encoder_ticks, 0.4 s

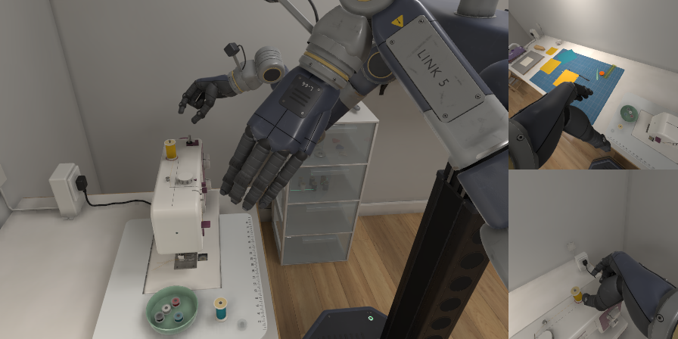R joints 32 40 -43 114 1 -89 85, 579 -201 386, 61 39 -69, 60 -80 9, 26, tips 15 18 125, 15 75 125, 6 44 74, -10 40 66, -21 39 60. L joints 59 100 -48 106 78 -113 103, 458 255 518, 21 -36 -91, -60 -78 17, 96, tips 15 12 123, 21 -106 124, 4 -106 125, -13 -107 122, -28 -104 102. Torso joints 674. Camera 505 656 770, -9 -83 -55, -99 10 1
2413,2507,1564,3344,2064,1039,3020,26,15,18,125,15,75,125,6,44,74,-10,40,66,-21,39,60,2714,3183,1502,3259,2941,758,3223,96,15,12,123,21,-106,124,4,-106,125,-13,-107,122,-28,-104,102,674

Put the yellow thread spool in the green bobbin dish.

2319,2513,1539,3254,1950,1000,3190,26,15,18,125,15,75,125,6,44,75,-10,40,65,-21,39,60,2714,3183,1503,3260,2941,758,3224,96,15,12,123,21,-106,124,4,-106,125,-13,-107,122,-28,-104,102,674
